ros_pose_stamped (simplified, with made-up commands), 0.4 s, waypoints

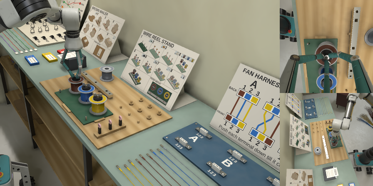R 535 -58 106, 0 0 -100, 95 -30 0, 12, tips 0 -13 198, 12 6 198, -9 7 198. Base. Camera 295 -1312 747, 37 78 -50, 91 -40 5
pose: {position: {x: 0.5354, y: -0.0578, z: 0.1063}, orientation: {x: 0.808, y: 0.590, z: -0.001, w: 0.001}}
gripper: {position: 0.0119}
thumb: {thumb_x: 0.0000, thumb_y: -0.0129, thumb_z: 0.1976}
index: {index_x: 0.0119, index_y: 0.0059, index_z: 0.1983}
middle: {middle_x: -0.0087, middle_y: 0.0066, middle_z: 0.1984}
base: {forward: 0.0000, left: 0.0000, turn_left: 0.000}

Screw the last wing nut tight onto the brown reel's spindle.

pose: {position: {x: 0.5348, y: -0.0567, z: 0.1072}, orientation: {x: 0.901, y: 0.433, z: -0.003, w: 0.000}}
gripper: {position: 0.0000}
thumb: {thumb_x: 0.0000, thumb_y: -0.0018, thumb_z: 0.1937}
index: {index_x: -0.0083, index_y: -0.0037, index_z: 0.1903}
middle: {middle_x: 0.0063, middle_y: -0.0059, middle_z: 0.1913}
